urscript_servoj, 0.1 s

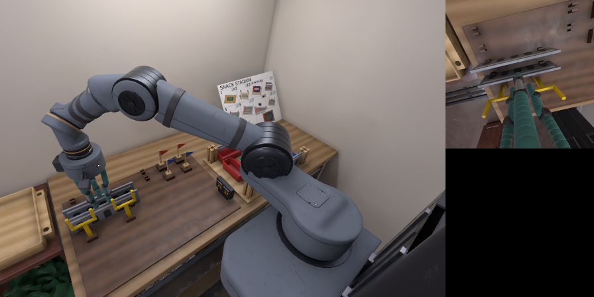R joints -1 -41 63 61 -18 66 -6, 572 330 113, -1 0 -100, 50 -86 0, 32. Torso joints 915. Base. Camera -5 326 719, 59 -51 -63, -61 -79 6
servoj([-0.0234, -0.7160, 1.0994, 1.0692, -0.3058, 1.1486, -0.1034])
rq_move(191)
set_torso([0.915])
set_base([0.000, 0.000, 0.0000])

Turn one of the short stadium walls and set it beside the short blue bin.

servoj([-0.0289, -0.7083, 1.1266, 1.0566, -0.3001, 1.1312, -0.1002])
